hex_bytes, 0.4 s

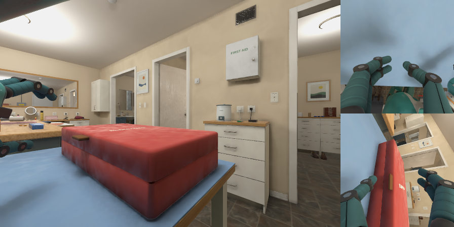R -283 12 284, -15 19 97, 17 -96 21, 89, tips 0 -54 145, 12 53 147, -12 53 147. L -478 -31 73, 0 100 -1, 66 1 76, 24, tips 0 21 146, 12 -20 147, -12 -20 146. Base. Head -12 0. Camera 167, 0 0 100, 100 0 0

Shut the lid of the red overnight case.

9819FD6E0A0480BA5148F800800800800800800800800800800800800800800800CF3800800800800800800800800800800800800800800
